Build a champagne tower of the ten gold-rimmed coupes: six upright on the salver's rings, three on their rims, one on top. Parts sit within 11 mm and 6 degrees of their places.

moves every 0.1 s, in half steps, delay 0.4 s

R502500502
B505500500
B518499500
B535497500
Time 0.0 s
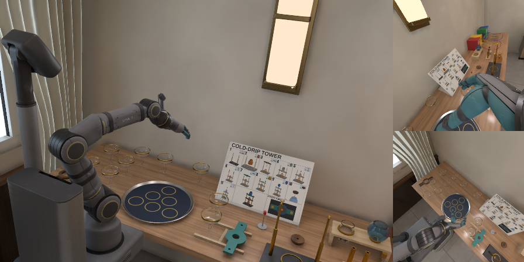C523 R492633566498557582593531480080t513490603i518589604m503590605e416613474

B546496500
B547496499
B539497499
B524498500
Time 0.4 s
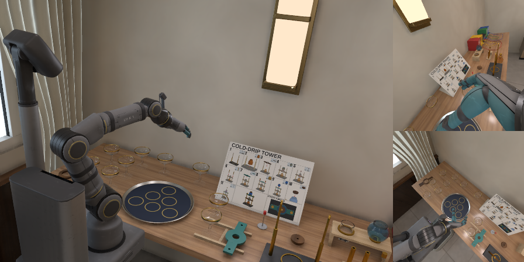C523 R494633570498557582593531480080t513490603i518589604m503590605e417613477

hold
hold
hold
hold
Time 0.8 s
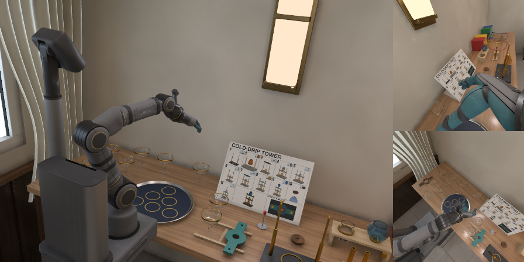C523 R504634587498558582593531480080t513490603i518589604m503590605e427613493

hold
hold
hold
R506508508t500505501i500495501m500495500
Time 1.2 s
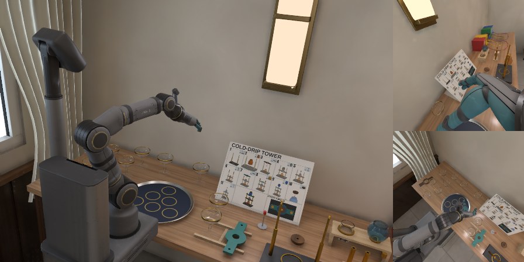C523 R504633586498557582593531480080t513490603i518589604m503590605e428613495

R511520516498502502500t500510501i500490501m500489500
R517540529494506504500t500511501i500487501m500488500
R524558543492512508500t500513500i500488500m500488500
R533576557488516511500t500511500i500489500m500488500
R539588566487518513500t500511500i500489500m500488500
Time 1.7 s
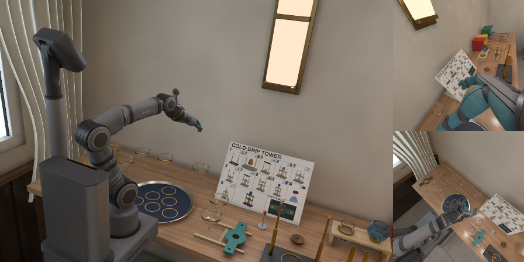C523 R505634587498557582593531480080t513492604i518586605m503587605e428613495

R541594572483522515500t500513500i500489500m500488500
R541598572483524517500t500512500i500488500m500488500
R539598572481526519500t500510500i500494500m500492500
R541596572481526519500t500503500i500494500m500495500
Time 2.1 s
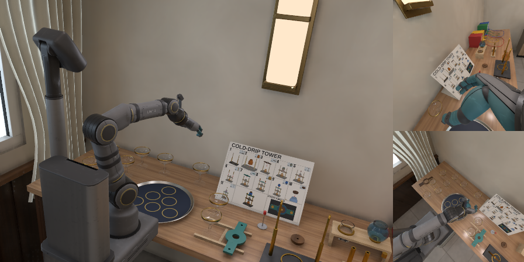C523 R509645594501562579589535472051t513507605i518571606m503572605e432610502

R541596572481526517500t500503500m500497500
R541596572481526517500t500503499i500496499
R541598572481526517500t501512497i500491498m500495499
R541598572483526517500t500502500i500498500m500499500
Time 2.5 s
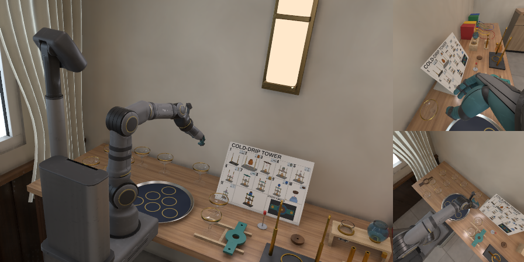C523 R516662607505571570580539455027t513519605i518559606m503559605e447608517

R541598572483524517500t501507498i500496499m500497499
R539596570485522515500t499496501i500505501m500501500
R537590564487518513500
R533578557488514511500i500504501
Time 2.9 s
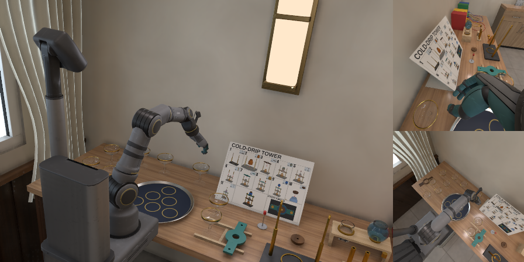C523 R523679619507579560567541439015t513526603i518552605m504555605e465615534

R524558543492510506500
R517540529496506504500
R509520516
hold
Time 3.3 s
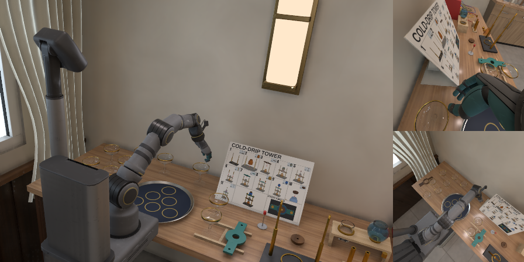C523 R530696631506586551555540427018t513524604i518555605m504555605e477632553

hold
hold
hold
hold
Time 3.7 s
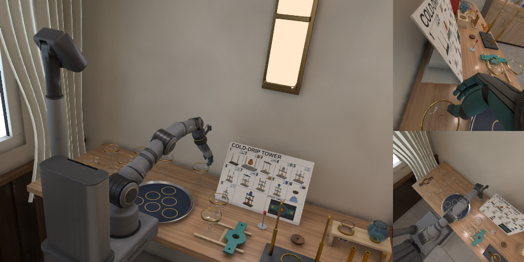C523 R532703636506587549551539424020t512523604i518556606m503555605e479646562

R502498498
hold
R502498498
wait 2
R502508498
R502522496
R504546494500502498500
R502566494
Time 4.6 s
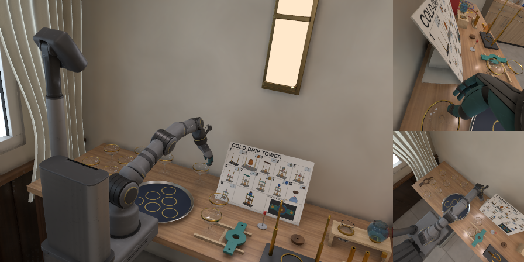C523 R532703636506587549551539424020t512523604i518556606m503555605e479646562

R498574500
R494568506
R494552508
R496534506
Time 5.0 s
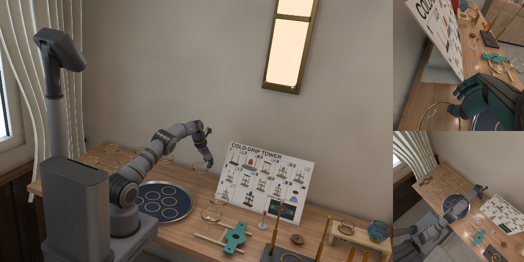C523 R533707635507587549551539423020t512523604i518556606m503555605e480646562

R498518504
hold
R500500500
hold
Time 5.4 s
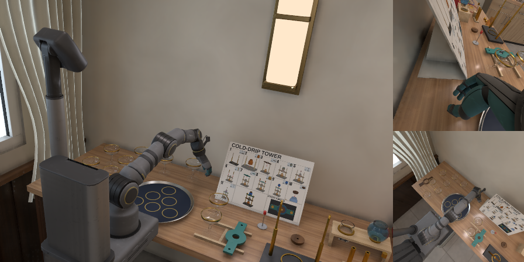C523 R532719636507587549551539423020t512523604i518556606m503555605e480650563

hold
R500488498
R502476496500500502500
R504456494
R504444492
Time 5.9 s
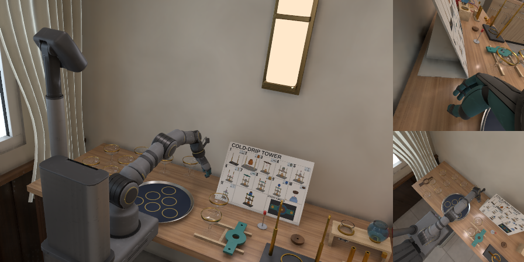C523 R532720637507587549551539423020t512523604i518556606m503555605e480651564

R504446492
R504458494
R504476496
hold
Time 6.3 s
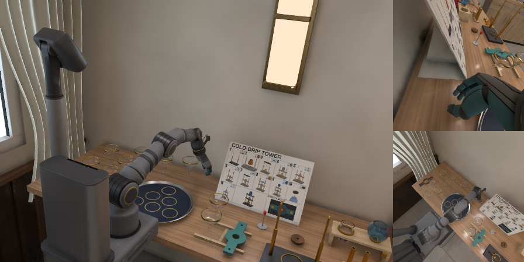C523 R532716636507587549551539423020t512523604i518556606m503555605e480650563

hold
hold
R496500508500498498500
R491500516502494496500
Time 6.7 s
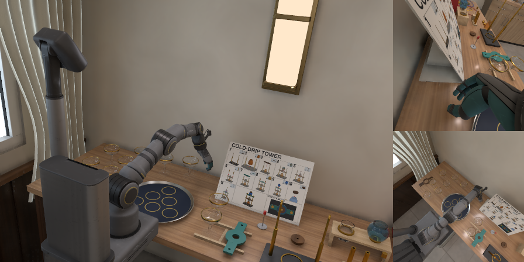C523 R533709635506587549551539423020t512523604i518556606m503555605e479646562

R482502535506486494500
R474502549508478492500
R469504559510472490500
R469504561511468487500
R467504562513468487500
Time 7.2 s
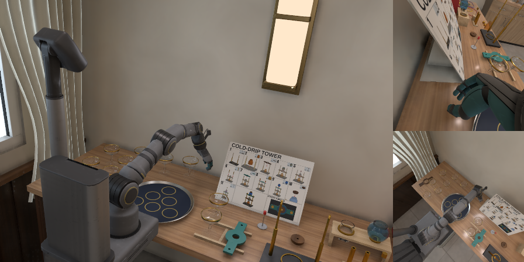C523 R532709636507587549552539424020t512523604i518556606m503555605e479647562

R469504559513470487500
R474502549512478491500
R483502533508486496500
R493500518
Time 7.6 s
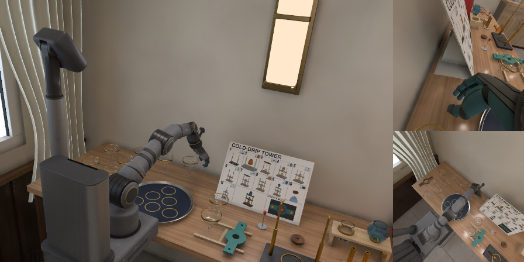C523 R527709646504584554565539435020t512523604i518556606m503555605e476648565

hold
hold
hold
R502508498e508504498
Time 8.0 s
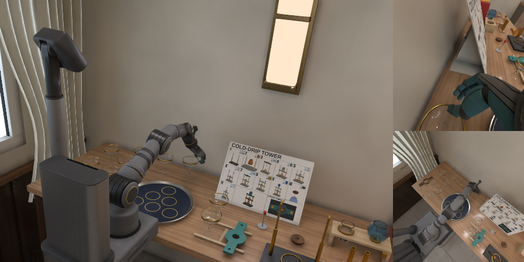C523 R522710655500580560576539448020t512523604i518556606m503555605e474649566

R502522498
R498538500
R492548504
R492544504
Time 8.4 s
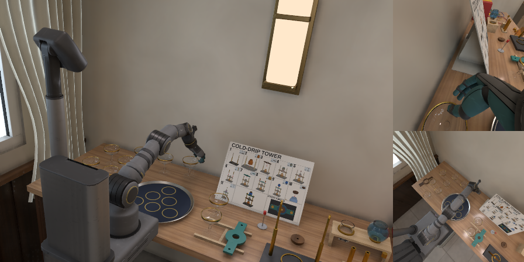C523 R522710656500580561577539449020t512523604i518556606m503555605e474649567

R494532504
hold
R500506500
hold
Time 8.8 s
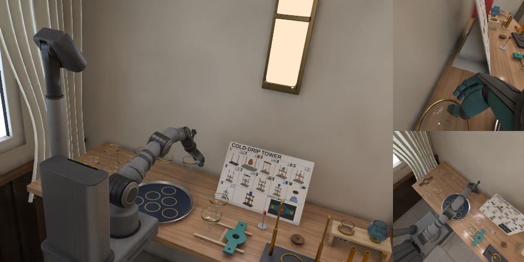C523 R521717656500580560576539449020t512523604i518556606m503555605e475652567

hold
hold
R500500500500498500500t500502500i500496500m500498500
Rt500505500i500494500m500496500
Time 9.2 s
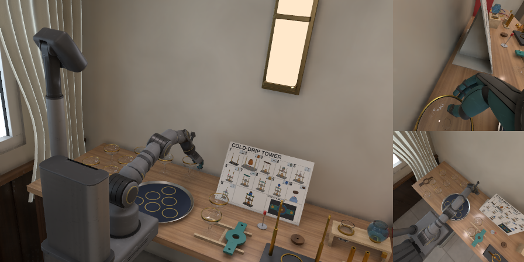C523 R520720657500580561577539449020t512523604i518556606m503555605e474654568

Rm500496500
R502498498502500502500t500504500i500494499m500496500
Rt500504500i500494499m500496500
Ri500495500m500495500
R500498500502498502500t500504500i500496500m500495500
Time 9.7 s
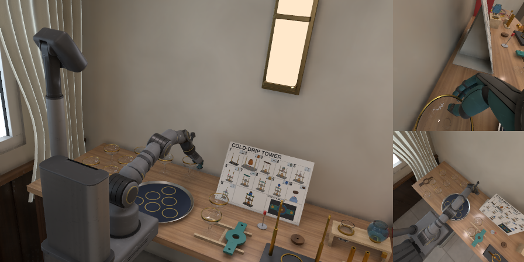C523 R520720657499580561577539449014t513526604i518552606m504553605e475654568

Rt500504500i500496500m500495500
Rt500504500i500496500m500495500
R500498500502498502500t500501500i500499500m500499500
R502490498508494508500t501505498i500497498m500499498
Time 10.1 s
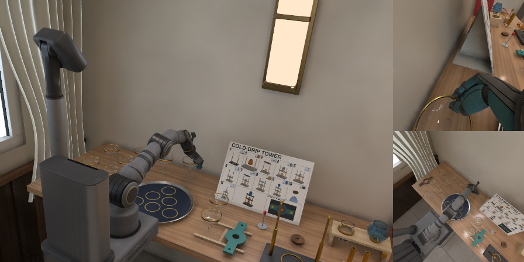C523 R521720657499579561577540450004t513530604i518546605m504548605e475653568

R502478496515490513500t501509497i499495497m500498498
R493462480515492513500t502512496i499496497m500497498
R480454463508498510500
R461458436502506506500t503513496i500495498m500495499
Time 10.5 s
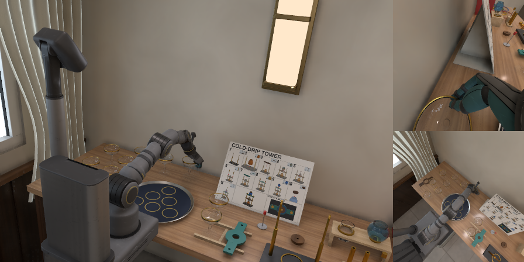C523 R520720657497578562577542451001t512531605i518543606m503546606e475653567

R444468412500512506500m501494498
R437474395500514506500i500492497e465398430
R433476389500516508500e458406424
R433482389500516508500e455420426
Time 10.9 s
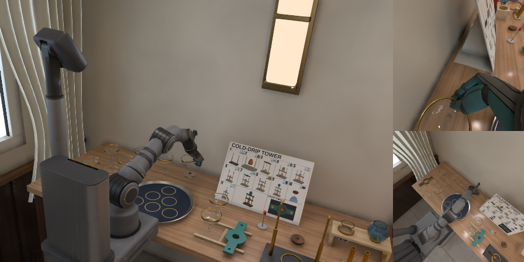C523 R518714653490573567575550457000t512532604i517543605m503546605e478644562

R433490391500516508500
R437506399500514506500
R444518410500510504500
R459522434498506504500
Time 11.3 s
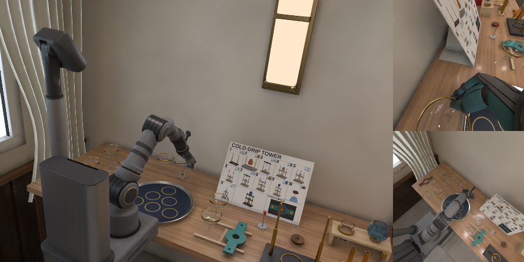C523 R507709636493572569570553452000t512532605i518542605m504546606e472627550

R474518455498504504500
R487510477
hold
hold
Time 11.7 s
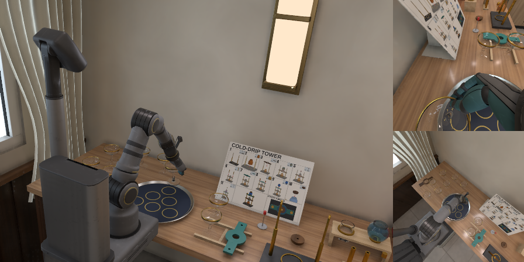C523 R497710619496572570564555447000t512532605i519542605m504546606e463616540

hold
hold
hold
hold
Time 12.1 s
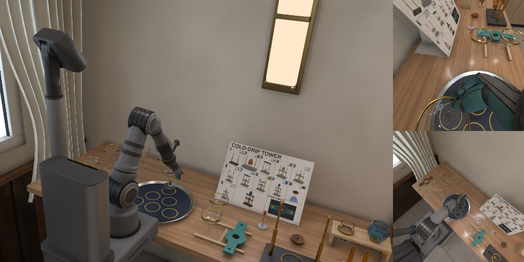C523 R494712614496572569563556446000t512532605i519542605m504546606e461615537

R502500502
Rt504512496i498494498
hold
R500498500
R500498500
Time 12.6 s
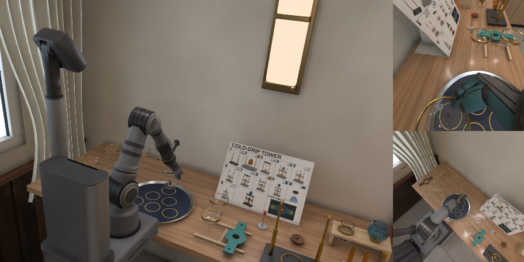C523 R494712614496572569563556446000t512532605i519542605m504546606e461615537

hold
R500502500502500498500
R498510498
R496518496502500496500
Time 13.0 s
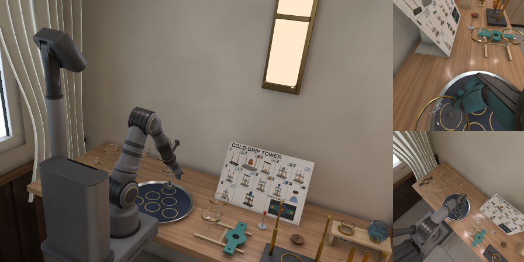C523 R494712615496572569563556446000t513532605i517543606m504545605e461615537

R496528496500500496500
R498530496
R498524498
R500514500
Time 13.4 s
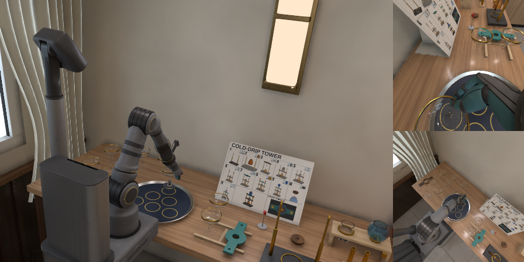C523 R494713615497572570563555446000t513532605i517543606m504545605e461615538

hold
hold
hold
R500500500t502509497i500494498m500496498
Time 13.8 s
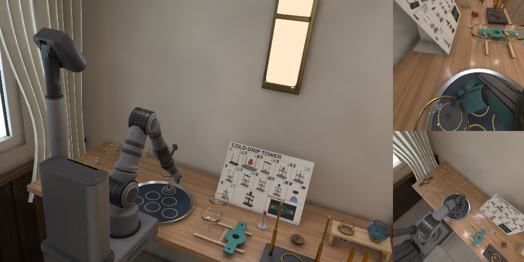C523 R493718614498572569564554446000t513532605i517543606m504545605e461616541

Rt501503499i500498499m500499499
R500500500500498500500t500499500i500501500m500501500e490498502
Rt500499500i500502500e488498503
Rt500498500i500502500m500502500
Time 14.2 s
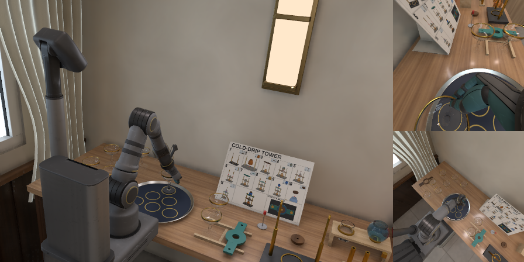C523 R493718614498572569564554446000t513532605i517543606m504545605e461616541

R502500500500498500500t500498500i500502500m500503500
Rt500495500i499507500m500506500
R502498498500498500500t500492500i500511500m500509500
R502486498t500494500
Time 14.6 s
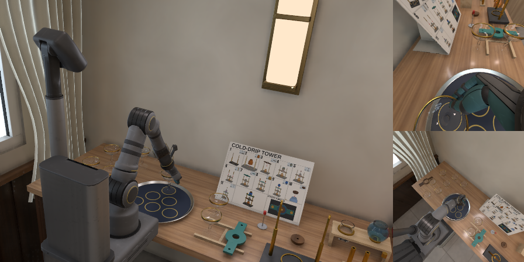C523 R493719614497572569565554446002t512530605i517545606m504546605e460616542

R504470496
R508448498i501502500m499501500
R510432506498498500500
R502422540492494500500
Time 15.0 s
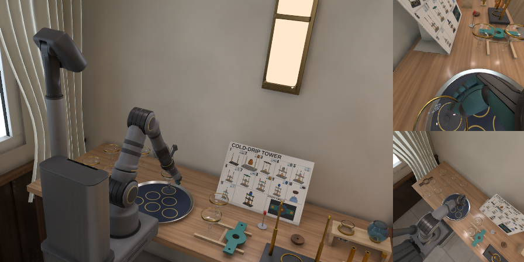C523 R493718614497572569565554447015t512525605i517553606m504554605e459616542

R492428578486490499500
R483454611482486499500
R480484627480484499500
R480512633480484499500
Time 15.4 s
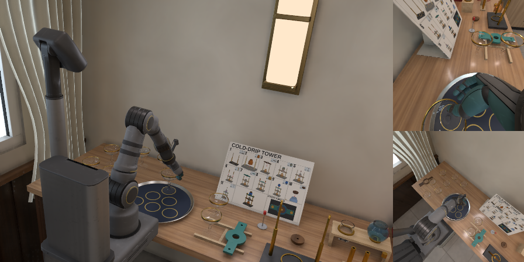C523 R495709614497572569566553447020t512523605i518556606m503556605e458614537

R480530633480484497500
R482536625482486497500
R483532613486488497500
R488520585490492498500
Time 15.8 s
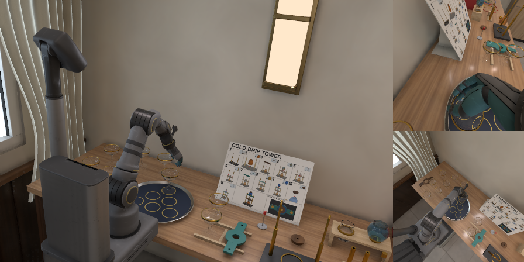C523 R491702633492580560571547447021t512523605i518556606m503556605e461619545

R493508558
R497500532
hold
hold
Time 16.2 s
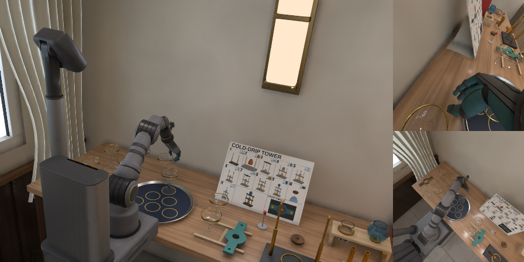C523 R488708654488586549575540448021t512523605i518556606m503556605e463638565

hold
hold
hold
hold
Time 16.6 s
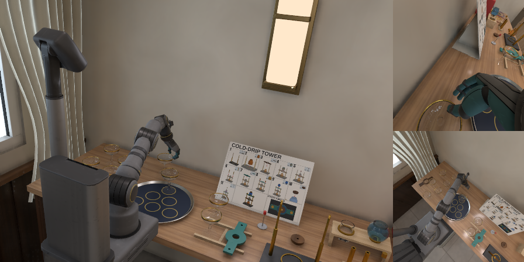C523 R487709659488587548576539448021t512523605i518556606m503556605e461649571

R502498498
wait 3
R502510498500498500500
R502524498
R498542502498498500500
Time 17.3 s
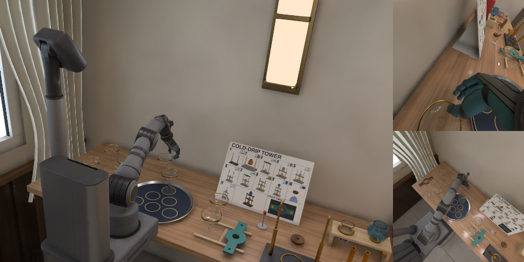C523 R487709659488587548576539448021t512523605i518556606m503556605e461649571

R494554504
R492550506
R494536504
R496518502
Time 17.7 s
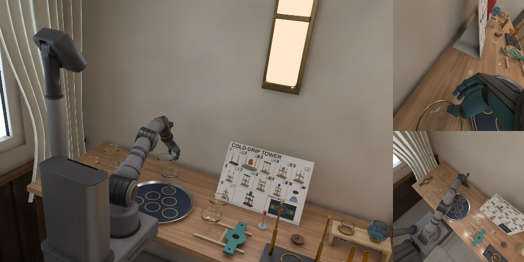C523 R487711659488587548577539449021t512523605i518556606m503556605e461649571

hold
hold
hold
Rt500504500i500496500m500497500
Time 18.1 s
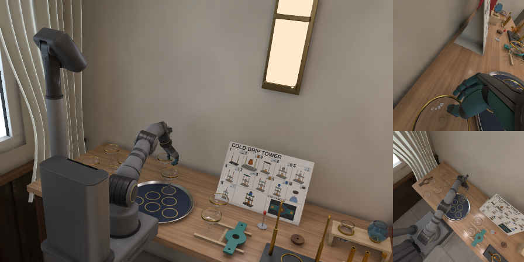C523 R486719660487587547577539449021t512523605i518556606m503556605e461653573

Rt500506500i500494500m500495500
R502498500502498502500t500506500i500494500m500495500
Rt500506500i500493500m500495500
Rt500506500i500493500m500495500
R500500498502500502500t500506500i500493500m500495500
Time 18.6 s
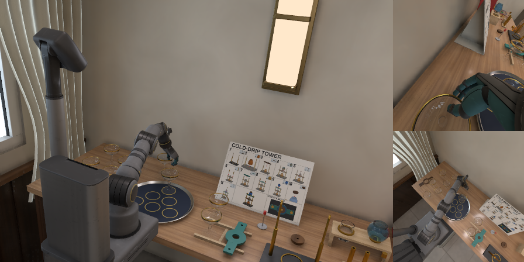C523 R485720660487587547577539449017t512524605i518554606m503555605e461654573

Rt500506500i500494499m500495500
R502500498i500497499m500494500
Rt500505498i499495498m500499499
R502498500502498504500t501509496i499494497m500499498
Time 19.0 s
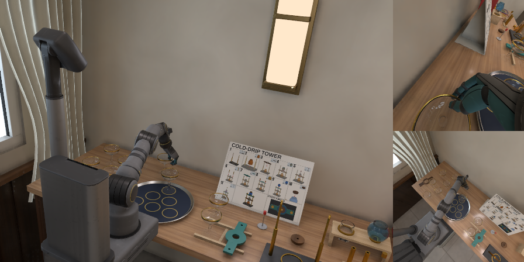C523 R486720660486587548577540450003t513531605i518547606m503548605e461653573

R504488498508496510500t502514494i499492497m501499498
R502474494515494517500t502513495
R493452476515494515500m500497499e530428457
R480438453t502511496
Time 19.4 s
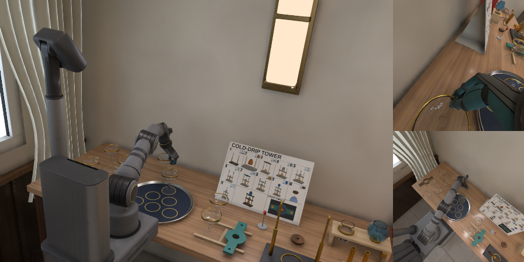C523 R486720660486586548577541450000t512533605i518544606m503545606e461652573

R463436426504500506500m500495498
R447446402
R439462389500502504500
R434478381500502504500
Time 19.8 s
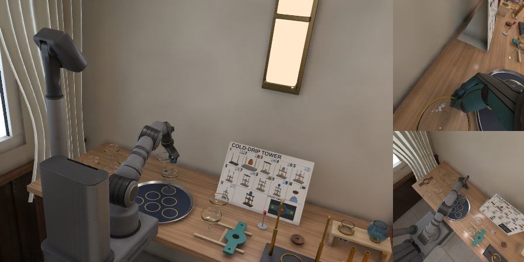C523 R485715659477581554574550456000t512534604i518544606m503547605e465646569

R444492376500504506500
R462500370
R494504368498504506500
R520508369
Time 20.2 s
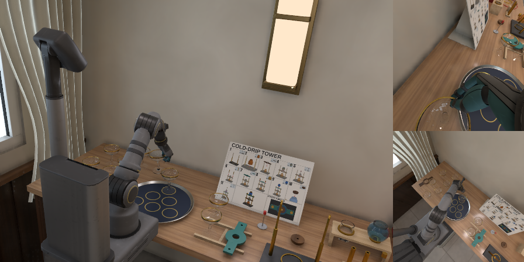C523 R475706642476580555573552456000t512533605i518543606m503546605e463627556

R529518381498502504500
R523526395500502504500
R510528423
R502524448
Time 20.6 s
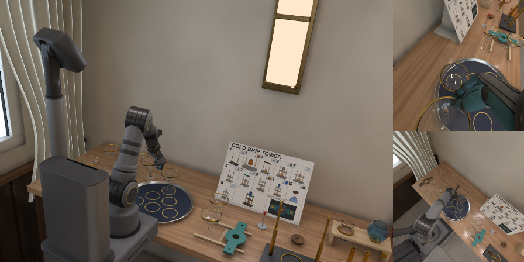C523 R470706620475579556571555455000t512533605i518543606m503546605e457615539

R499514474
hold
hold
hold
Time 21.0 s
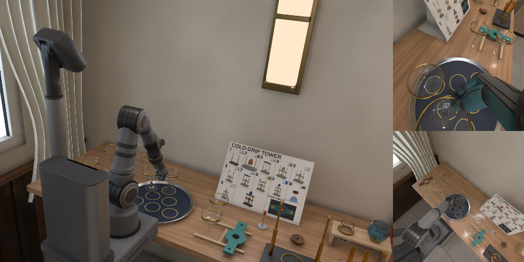C523 R473711603474578557569556455000t512533605i518543606m503546605e453610528

Rt504512495m500497498
hold
R500500500
hold
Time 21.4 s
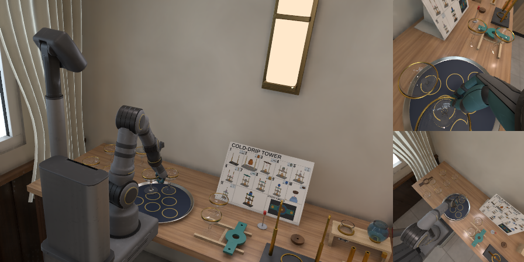C523 R473712601474578557569556454000t512533605i518543606m503546605e452610526

hold
R502500502
hold
hold
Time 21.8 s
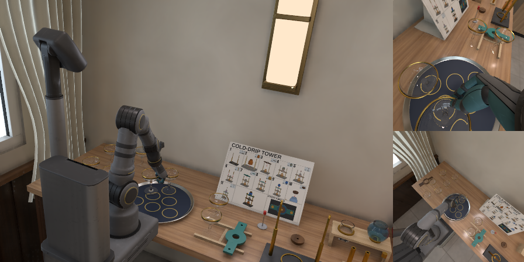C523 R473712601474578557569556454000t512533604i518543606m503546605e452610527

hold
R506506504498500502500
R512514509498500504500
R517526513496500506500
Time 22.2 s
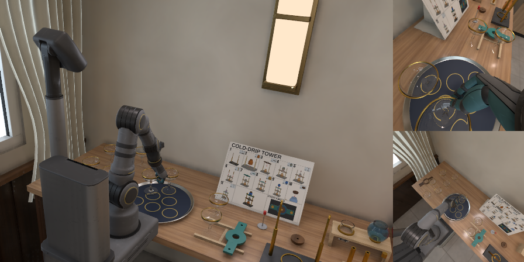C523 R473712601474578557569556454000t512533604i518543606m503546605e452610527

R517532513496500506500
R510530510
R506522504
hold
